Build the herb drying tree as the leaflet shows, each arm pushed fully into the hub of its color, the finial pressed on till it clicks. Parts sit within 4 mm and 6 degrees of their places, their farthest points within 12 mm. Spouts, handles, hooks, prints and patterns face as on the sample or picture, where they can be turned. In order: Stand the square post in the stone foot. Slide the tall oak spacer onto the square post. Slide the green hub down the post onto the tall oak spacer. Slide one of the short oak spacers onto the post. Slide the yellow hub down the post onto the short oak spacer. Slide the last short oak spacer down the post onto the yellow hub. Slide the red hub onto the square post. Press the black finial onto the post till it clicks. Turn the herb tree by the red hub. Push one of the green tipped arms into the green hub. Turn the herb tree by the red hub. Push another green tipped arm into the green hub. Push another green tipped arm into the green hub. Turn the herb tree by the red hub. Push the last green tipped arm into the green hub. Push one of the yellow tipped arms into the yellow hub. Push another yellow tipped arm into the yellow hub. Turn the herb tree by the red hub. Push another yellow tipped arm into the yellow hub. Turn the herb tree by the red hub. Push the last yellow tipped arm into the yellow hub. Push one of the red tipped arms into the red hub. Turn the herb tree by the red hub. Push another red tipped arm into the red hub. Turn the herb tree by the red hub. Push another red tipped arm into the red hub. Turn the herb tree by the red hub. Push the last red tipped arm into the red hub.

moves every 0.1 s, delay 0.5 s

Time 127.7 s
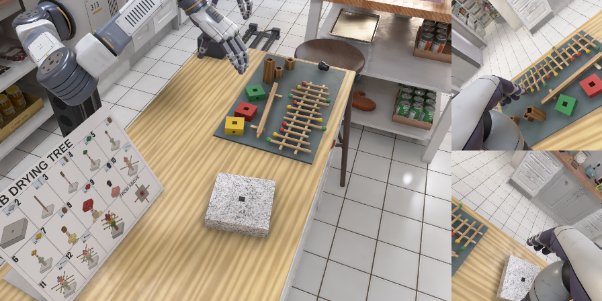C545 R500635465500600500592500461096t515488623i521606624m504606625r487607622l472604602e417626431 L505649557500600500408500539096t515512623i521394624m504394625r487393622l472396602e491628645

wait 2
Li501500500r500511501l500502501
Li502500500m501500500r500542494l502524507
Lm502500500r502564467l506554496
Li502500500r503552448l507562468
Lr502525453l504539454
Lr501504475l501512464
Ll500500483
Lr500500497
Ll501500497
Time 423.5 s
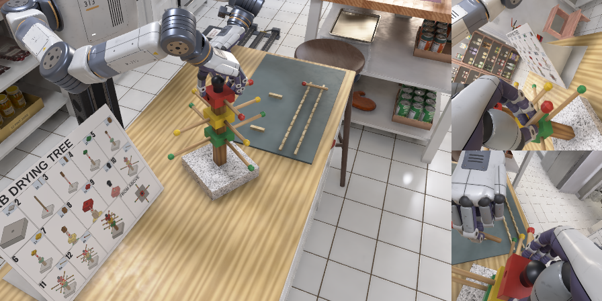C545 R497648452494599512591500542059t515505624i521577626m503580626r487586622l472588610e408634453 L494656478504589455581524554004t515463624i524444625m506444625r490457556l478459551e517647585

Rt502535493i499480496m501486497r500495499l500499500
Rm501486497l500498501
hold
hold
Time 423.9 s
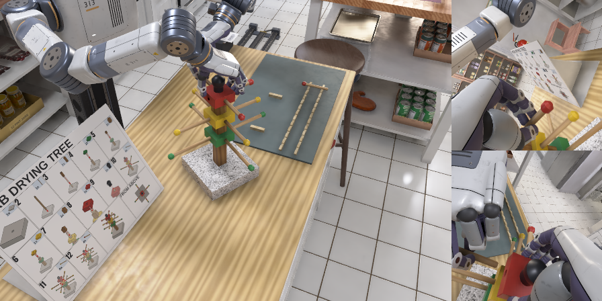C545 R497648452494599512591500542055t515509625i521578625m504581625r487584622l472590609e409634453 L486651471500588453584526548004t515463624i524444625m506444625r490457556l478459551e515645577

Rr501496500l500501500
hold
L500500498502499501500
L500499496503498502500
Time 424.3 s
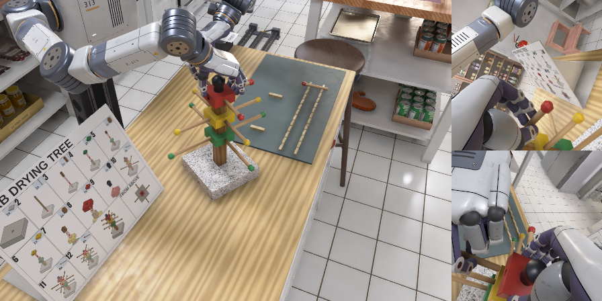C545 R497648452494599512591500542055t516509625i521578625m503580625r487583621l472588610e409634453 L486650470500588453584526548004t515463624i524444625m506444625r490457556l478459551e515645576

L500499494503498502500
L501499495
L502499495
L503499496
L503500495
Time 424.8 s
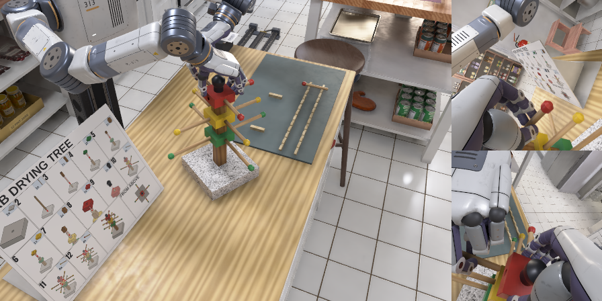C545 R497648452494599512591500542055t516509625i521578625m503580625r488583622l472588610e409634453 L486650470499589455582526550004t515463624i524444625m506444625r490457556l478459551e515644575

L503500495
L503500495
L503500495t501483494i498509497
L503500494t501481492i497510496m499509495
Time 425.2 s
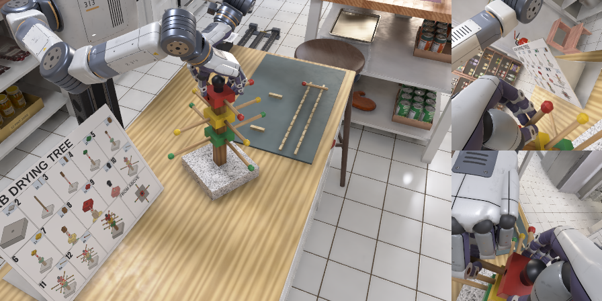C545 R497648452494599512591500542055t516509625i521578625m503580625r488583622l472588610e409634453 L487650468499590456582526551004t515463624i524444625m506444625r490457556l478459551e514644573

L504500494t501478491i497512495m499511495
L504500494500499500500t501478491
L505500494
L505501494
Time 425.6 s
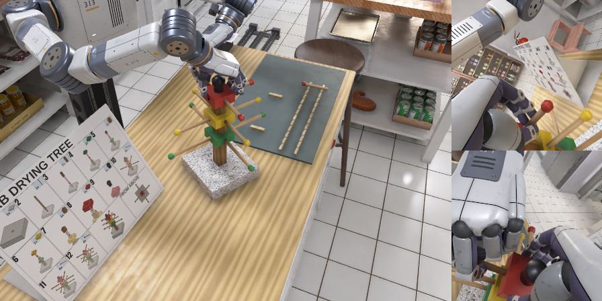C545 R497648452494599512591500542055t515509625i521578625m503580625r488583622l472588610e409634453 L488650466498590456582526551004t516463624i524444625m506444625r490457556l478459551e514643572

L505501494
L505501494
L506500494
L506501494
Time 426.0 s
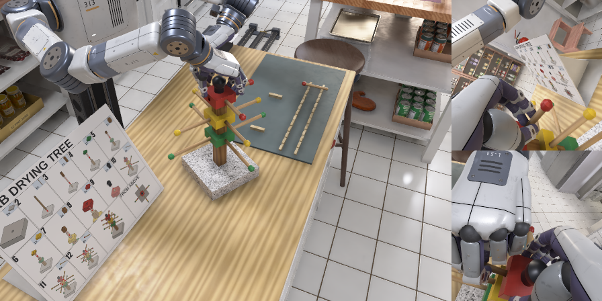C545 R497648452494599512591500542055t513509625i521577625m503581625r488584622l472588610e409634453 L488650464498590456582527551003t516462624i524444625m505444625r490457556l478459551e513643570

L506501493
L506501493
Rt507535493r500495500 L506501493
Lt498479491i497514494
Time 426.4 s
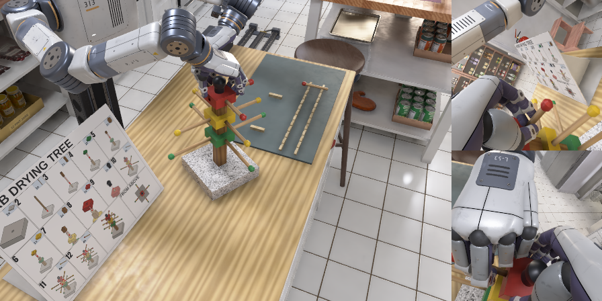C545 R497648452494599512591500542055t513509625i521577625m503581625r488584622l472588610e409634453 L489650463498590456582527551003t516462624i524444625m505444625r490457556l478459551e512643569

R500500500500500500500 L500500500500500500500
Rt510535493m502486498 L501501501
Lt496479491
hold
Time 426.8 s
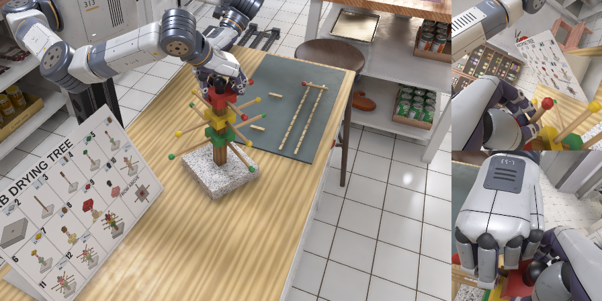C545 R497648451495599512591500542055t511510624i521577625m503581625r488585622l472588610e409634453 L490650461498590456582527551002t518461624i524443626m505445625r490457556l478459551e511643567

hold
hold
L502502499500499500500
R500500502
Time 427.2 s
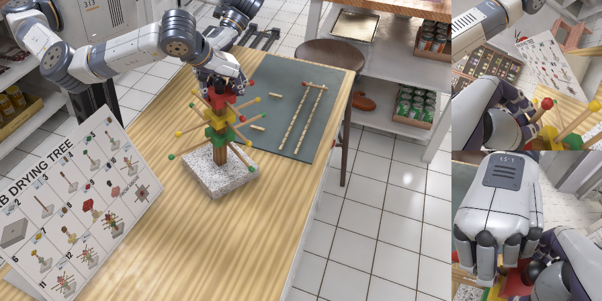C545 R498648451495599512591500542055t515509625i521577625m503581626r487584622l472588610e409634453 L490650461498590456582527551002t517462624i524443625m505445625r490457556l478459551e512643567

L502502499499500499500t496479491
L502503499
L502503499498501499500t496484494i498510496m500507497
L502503498t499495498i499503499m500503499
L502503498499500499500t500501500i500499500m500499500
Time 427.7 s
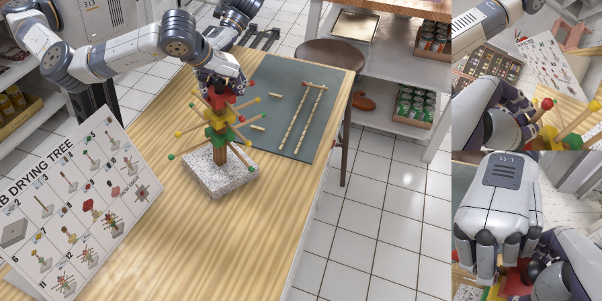C545 R498648451495599512591500542055t515509625i521578625m503581626r487583622l472588610e409634453 L490650462498590456582527551002t517462624i524443625m505445625r490457556l478459551e512643567

L501503498499500499500t500503500i500497500m500497500
Rt503535493 L501502499t500504500i500495500m500495500
L500499502t499506500i500494500m500493500r500502504l500501502
L499494505t498506500m501494500r500501503l500502505
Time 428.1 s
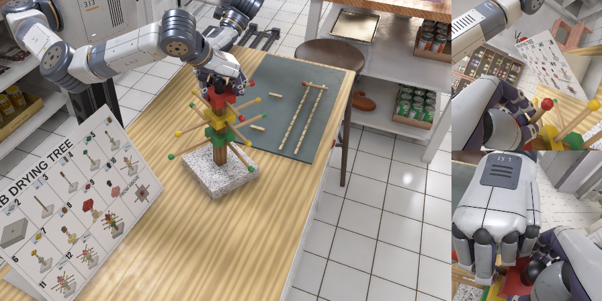C545 R498648451495599512591500542055t516509625i521578625m503580626r488583622l472588610e409634453 L491650462499589454583527549003t517462624i524443625m505444625r490457556l478459551e512644568

L499488509t498504500i500498500r500502507l500501504
Rt500536492m501488497r500496499 L500484512t499501500r500500504
R500500501500501500500 L505486517501499500500r500500504l500500502
R500500502500503500500 L511492522501498499500t500497501i500503500m500503501r500501504l501501504
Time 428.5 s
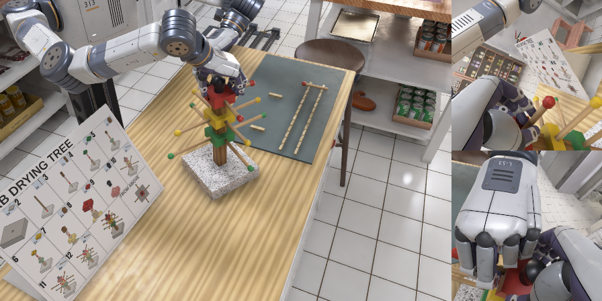C545 R498648451495599512591500542055t518509625i521578625m504580626r488582622l472588610e409634453 L491650461499588453583527549013t517467624i524438625m505439625r490457556l478459552e512644568

R500499503500508500500 L521503527502496499500t500495499i499503499m500502500r500501503
R500499504500514500500t499535493i499480496 L528513531502494499500t500498500i500502500m500503500r500501502e510506534
R501499503500521501500 L534522533503493499500m500501500e509509537
R501499502500526501500 L537525535503492499500e508508539
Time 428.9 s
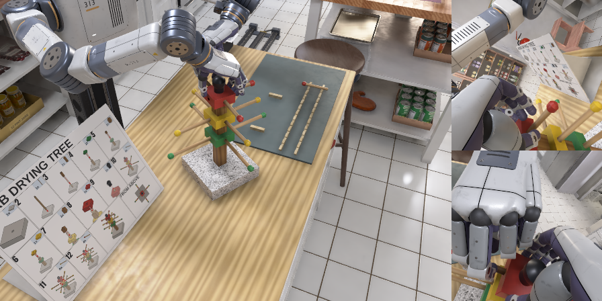C545 R498648451495599512591500541055t518509625i521578625m504580626r488582622l472588610e408634453 L491645466500589454583526550019t515470624i524436625m506436625r490459563l478460556e513642571

R501500500500530500500t507536492i499482496r500495500 L539527536504492499500
R501500499500531500500t513537493i499484497r499495500 L539527535504492499500
R501500498500533500500t517537493 L539526535504493498500
R501500499500532500500 L539526534503493498500
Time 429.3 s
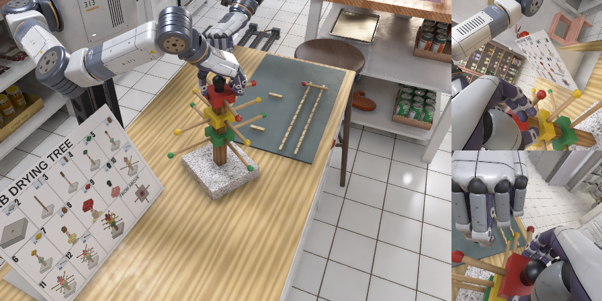C545 R498648452497599513597500526055t511509624i521576625m504580626r488584621l472588610e405636450 L502649478504590456579524556013t515467624i524438625m506438625r490460566l479461559e517644583

R501500499500533500500t515537492i498484496 L540527536503492498500e499506535
R501500500500532501500 L539527535503492499500e498504532
R501499500500532501500 L539526535503492499500
R501500499501533501500 L539527535504493498500
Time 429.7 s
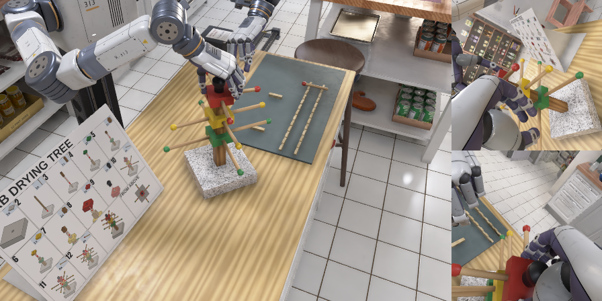C545 R498648453502599513599500486055t508508624i522575625m505580626r488586622l472588610e400637447 L517660492510592461573519565014t515468624i524438625m506438625r490460566l479461559e519648598

R501500499501533500500 L539526535504492498500
R500499499500532500500e513488509 L538526535503492498500
R500499499500532501500t510536493i498481496m499487498r499495500 L539526535503492499500
R500499499501530501500 L539526535503493498500
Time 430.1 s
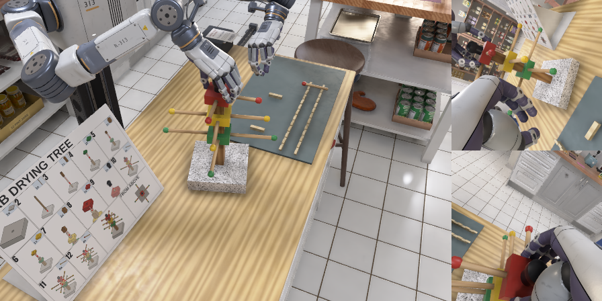C545 R499648452507599511588499452055t513509624i522577625m505581626r488585622l472588610e399636446 L531669504515593466567516572014t515468624i524438625m506438625r490460566l479461559e518650608

R501499500501525500500 L540527535504492498500e497501513
R501500500501518500500 L539527535504492498500e497500512
L538526534503492498500e498500509
R499499500501502501500t505528495i499486497m501491498 L538526535503492498500
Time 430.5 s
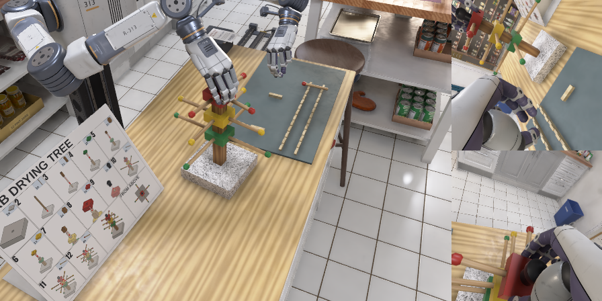C545 R499648451511599507556499417055t515509624i521577625m504581626r488584622l472588610e404631450 L549681520521594472558511581014t515468624i524438625m506438625r490460566l479461559e516653620

R499499500501497501500t502510500i500495500m500497500r500499500 L538526534503492498500
R499500500501496500500t500499500i500501500m500501500r500501500 L536526532503493499500
Rt500497500i500503500m500503500r500504500l500503499 L530525526503494499500
Rt500496500i500505500m500506500r500506500l500505498 L523522520502496499500
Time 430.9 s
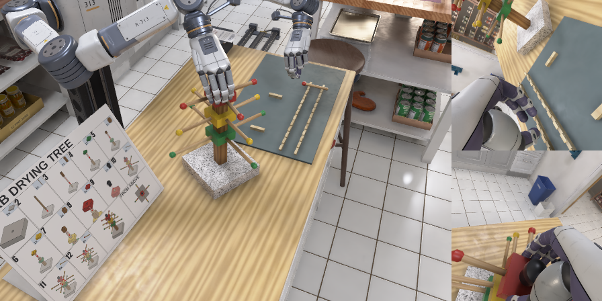C545 R500648451513599504534499406055t517509624i521577625m503580626r487583622l472588610e409630453 L565691534526594479549506587014t515468624i524438625m506438625r490460566l479461559e515653625

R500500500t499491499i500514499m500513499r500511500l500511496 L514517512501497499500
Rt498494500i500512500m501509500r500506500l500508497 L508512506
Rt498498500i500507500m501505499l500504498
Rt499502500r501499500l500498501 L501502500501500499500
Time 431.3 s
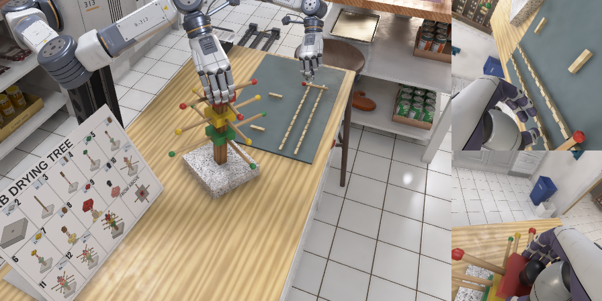C545 R499648451512599505538500408059t517506624i521579625m503581626r487584622l472588610e408630453 L579702547529595485541502591014t515468624i524438625m506438625r490460566l479461559e515655624

hold
Rt500502500
hold
R500499500499500501500 L499501500
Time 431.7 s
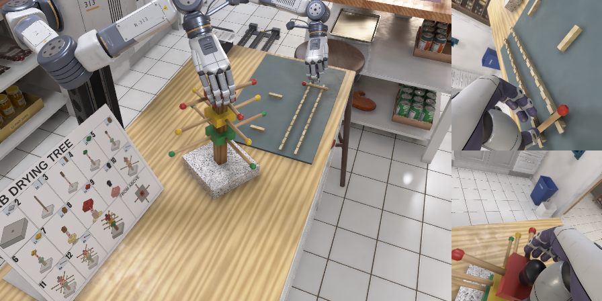C545 R499647451512599505538500407077t516499624i521592625m504592626r487592622l472596607e408630453 L583707550530595487538501592014t515468624i524438625m506438625r490460566l479461559e515657623

R501497500499500502500 L499502500
R501494501498499504500 L499506500
R501492501497497507500 L500510500499500501500
R501491500496493507500 L500514500
R502492500497488507500 L500514500
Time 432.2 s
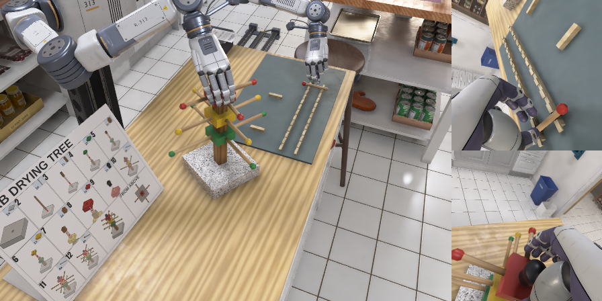C545 R499647451512599505538500407074t516502624i521591625m504591625r488592622l473593608e408630453 L583707550531594488539499592014t515468624i524438625m506438625r490460566l479461559e515657623

R501494500497483505500 L500511500500501500500
R500497500499480502500 L500508500
R499499500500482500500 L500505500t500496500i500505500m500505500
R499500500500487500500
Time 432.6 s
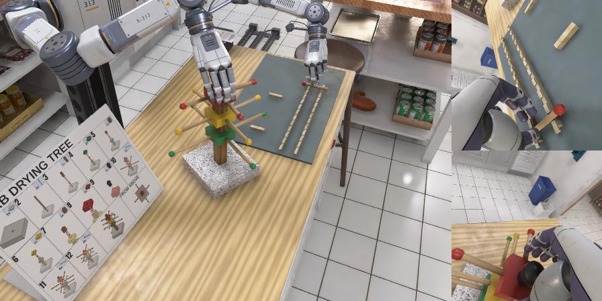C545 R499645451505600502540500408074t516502624i521591625m504591625r488592622l473593608e411627455 L583710550530595487538500592014t515468624i524438625m506438625r490460566l479461559e514659622

R500500500500493500500 Lt500496500i500506500m500505500
R501500500500497500500 Lt500496500i500506500m500505500
Lt500499499i499502499m500501499
Lt501490497i498505498m500504498r500500499l500500499
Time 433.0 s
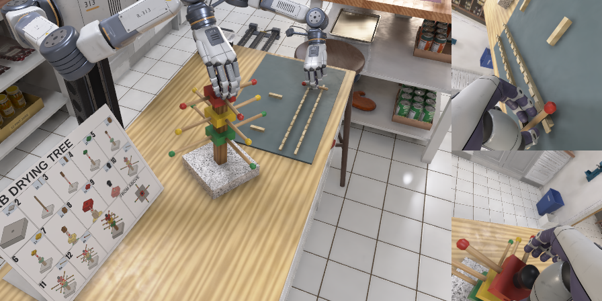C545 R500643451500600500560500420074t516502624i521591625m504591625r488592622l473593608e409627454 L583714550530595487539501592014t515468624i524439625m506438625r490460566l479461559e514660621

Lt502480492i498508496m499508495r500500497l500500497
Lt502482494m499507497l501500497
R500500500500497500500e496498498 L500497500m499508497r500500497
R499500500500492500500 L500494500i498509497r500500497l501499497
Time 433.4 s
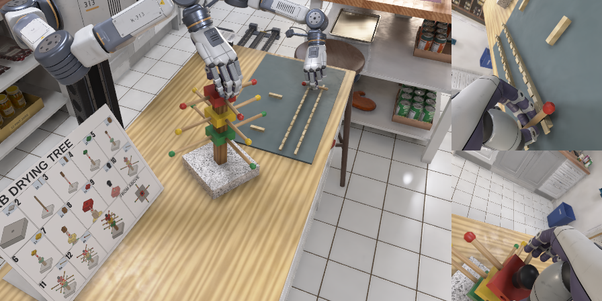C545 R500643451500600500567500426074t516502624i521591625m504591625r488592622l473593608e408627453 L583714550530595487539501592006t515465625i525444626m506444626r490460566l479461559e514660621

R499499500500485500500 L499488499m500508496
R499500501500478500500 L497484498r500500497
R499500501500472500500 L492479493500501500500r500500497l500500498e501490506
R499500500500468500500 L485477488499503501500e500489507
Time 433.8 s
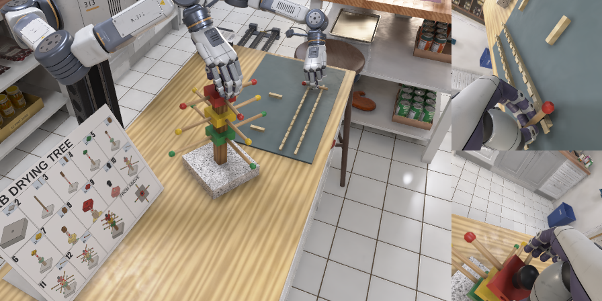C545 R500643451500600500568500426074t516502624i521591625m504591625r488592622l473593608e407627453 L583714550530595487539501592004t515463624i524444625m506444625r490460563l479461557e514660621

R499500500501467499500 L475476480498505501500
R499500500501467499500 L468477475497506501500r499499498l500499498
R499501501500466500500 L462476470497507501500
R500500501500467500500 L460476469497508502500t502482493i498509496
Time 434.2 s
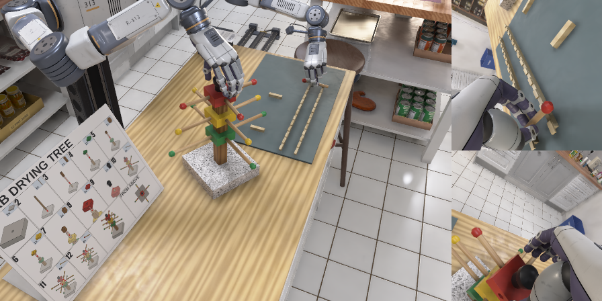C545 R499643452499600499583500444074t516502624i521591625m504591625r488592622l473593608e404629450 L582709550530595487539501592004t515463624i524444626m506445625r491460560l479460554e515658623

R500501501501471500500 L459476469497508502500t501483494r500498499l500499499
R499503501503475500500 L460477468497508502500t502482493e502495496
R498506501505479501500 L460477468497507502500t502484494i498508497
R497508501506481502500t499505500i500495500m500495500r500496500l500496501 L458476467497508502500
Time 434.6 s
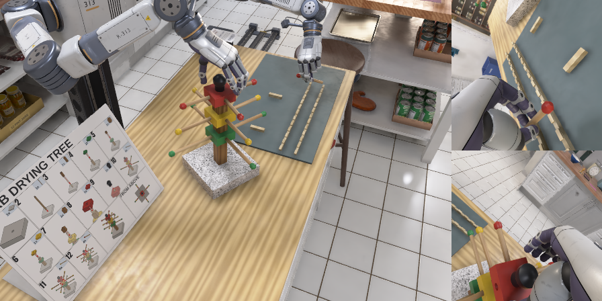C545 R499643452500600500599500486074t516502624i521591625m504591625r488592622l473593608e402632448 L572700541528594482545503589004t515463624i524444626m506445625r490460557l479460552e514655626

R497509501507486502500 L458476468497508502500
R498508502506490502500t500505500m500495500r500496500l500495501 L459476468497508502500
R498506501505495502500t500505500i500495500m500495500r500496500l500494500 L460477468497507502500
R499503501503497502500t500505500i500495500m500495500r500496500l500494500 L458476467496508502500e505496479
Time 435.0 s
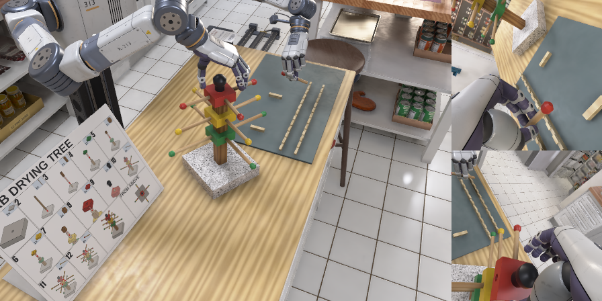C545 R499644452500600502597500524074t516502624i521591625m504591625r488592622l473593608e405634450 L556691529524594476554508584003t515463624i524444625m506444625r490458556l478458551e515654624

R499502500i500495500m500495500r500496500l500495500 L458476468496508502500e505495477
Rt500499500i500495500m500495500r500500499l500495500 L459476468497508502500e504495476
Ri500495500m500500501r500501500l500495500 L459477468497508502500e504495471
Ri500495500m500501500l500495500 L460477468497508502500
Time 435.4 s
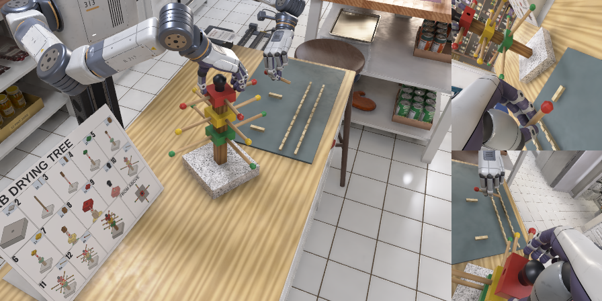C545 R498647453496599511591499542064t515507624i521586625m504586625r488587622l473588609e408635452 L539681516519594470563512577004t515463624i524444625m506444625r490458556l478458551e516654618

Rt500508500i500498500m500499500r500499500l500499500 L460477468497507502500
Rt501522498i500492499m500494499r500498500 L459476467497507501500
Rt502534494i500486497m500490498r500496500 L459476468496508501500
Rt503535493i499482497m501489498r500495500 L459476468496508502500
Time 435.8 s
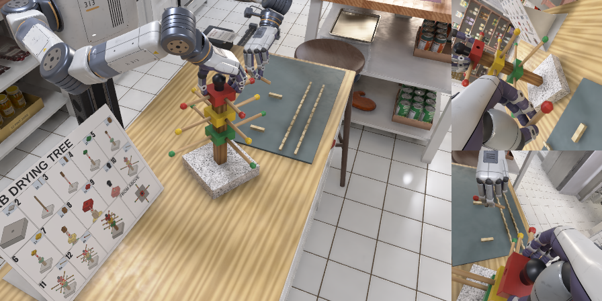C545 R497647454495599512590500543059t515508624i521580625m504582625r488585622l473580609e408635452 L522671503513593464570517569004t515463624i524444625m506444625r490458556l478458551e518651609

Rt503535492i499479496m501487497l500498500 L461477468497508502500e496492463
L464479469497507502500e495489464
Rt502535492r500495499 L471482472498506501500
L479487477498504501500
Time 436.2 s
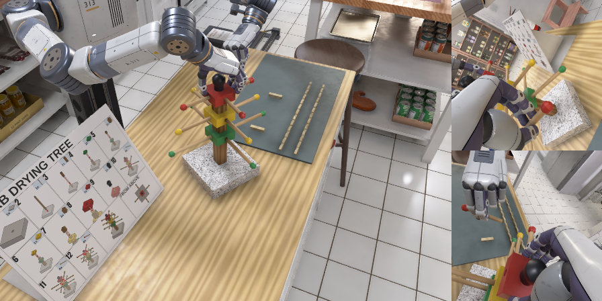C545 R497647453494599512590500543057t515509624i521580626m504583625r488585622l473578609e408635452 L508663491508592461576520562004t515463624i524444625m506444625r490458556l478458551e519650599

L490492483
L497496490499501500500
L501498496
hold
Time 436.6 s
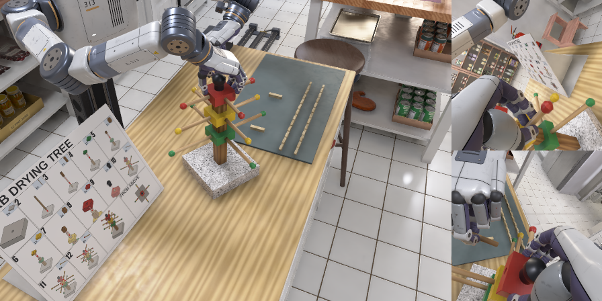C545 R497648453494599512590500543054t516511624i521580625m504582625r488584622l473576609e408635452 L490653477501590456582525552004t515463624i524444625m506444625r490458556l478458551e516646582

Lt501484494m500507497
hold
Rt500535492
hold
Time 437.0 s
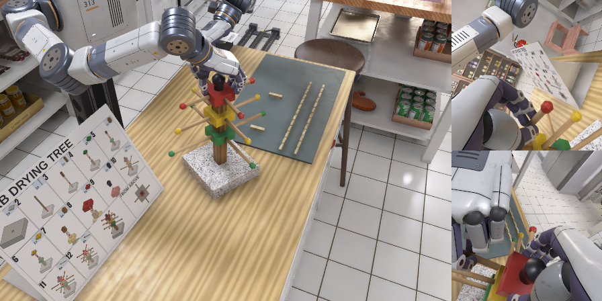C545 R497648453494599512590500543054t516511624i521579625m504582625r488584621l473576609e408635452 L486650471499589455583526549004t515463624i524444625m506444625r490458556l478458551e515645576

hold
L501500498500499500500
L502500496499498500500
L503500495
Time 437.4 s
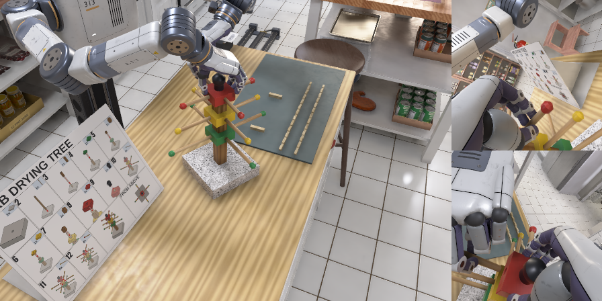C545 R497648453494599512590500543054t516511624i521579625m504582625r488584621l473576609e408635452 L486650471499589455583526549004t515463624i524444625m506444625r490458556l478458551e515645576

L503500495
L503499494
L502499494
L502500494
